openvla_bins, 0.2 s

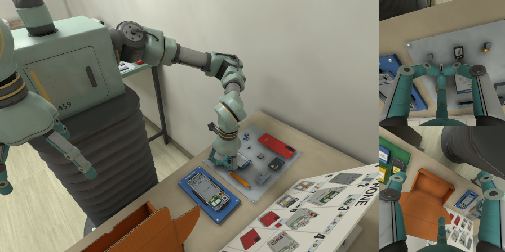R -260 70 403, 4 75 67, 75 -46 48, 142, tips 0 -82 147, 71 41 147, -71 41 147. L 126 138 752, 4 75 66, 51 -59 63, 4, tips 0 11 133, 9 -6 133, -6 -3 132. Base. Camera 608, -4 -75 -66

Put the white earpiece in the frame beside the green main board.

128 128 128 128 128 128 255 128 128 128 128 128 128 128 128 128 128 127 128 128 128 128 0 128 128 128 128 128 128 128 128 128 128 128 128
